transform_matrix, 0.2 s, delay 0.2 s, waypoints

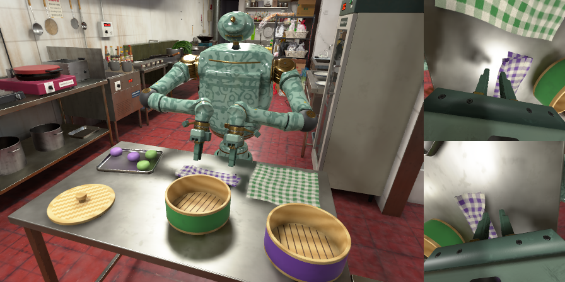R 486 -72 39, 33 -3 -94, -94 8 -33, 22. L 494 81 40, 32 -2 -95, 95 -7 32, 22. Base. Camera 1389 233 554, -88 -24 -42, -26 96 1
right matrix: -0.083 -0.942 0.326 0.486 -0.997 0.076 -0.033 -0.072 0.006 -0.328 -0.945 0.039; gripper: 0.022
left matrix: 0.068 0.946 0.317 0.494 0.998 -0.066 -0.016 0.081 0.006 0.317 -0.948 0.040; gripper: 0.022
base: 0.000 0.000 0.000

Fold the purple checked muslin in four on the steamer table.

right matrix: -0.082 -0.974 0.209 0.476 -0.997 0.080 -0.021 -0.094 0.003 -0.210 -0.978 0.078; gripper: 0.060
left matrix: -0.092 0.981 0.173 0.500 0.996 0.091 0.014 0.073 -0.002 0.174 -0.985 0.075; gripper: 0.060
